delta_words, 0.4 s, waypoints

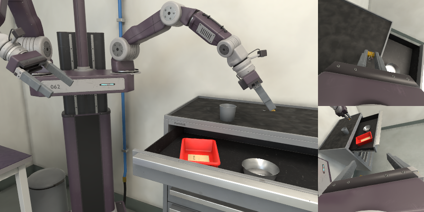R -317 129 745, 79 61 -6, -17 12 -98, 110. L 403 208 827, 58 79 -18, -28 -1 -96, 24. Camera 403, 0 25 97, 100 0 0

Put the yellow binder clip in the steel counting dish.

R right 0 tipaway 0 L left 68 down 55 near 116 tipaway 1 cw 13 tipleft 2 close 4
